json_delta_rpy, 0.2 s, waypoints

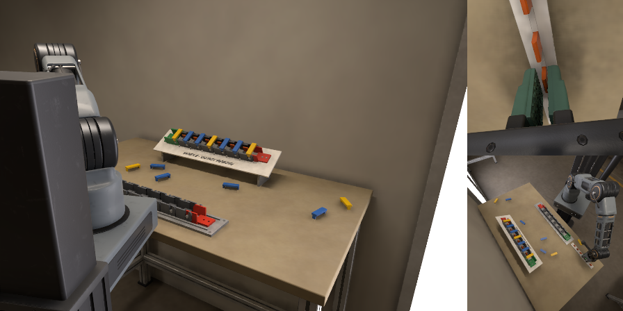R 478 370 39, 1 0 -100, -93 37 -1, 10. Base. Camera -558 -397 489, 94 13 -33, 15 -99 3

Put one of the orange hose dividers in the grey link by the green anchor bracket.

{"arm": {"position": {"x": 0.0, "y": 0.1, "z": 0.3}, "grip": 0.00}}
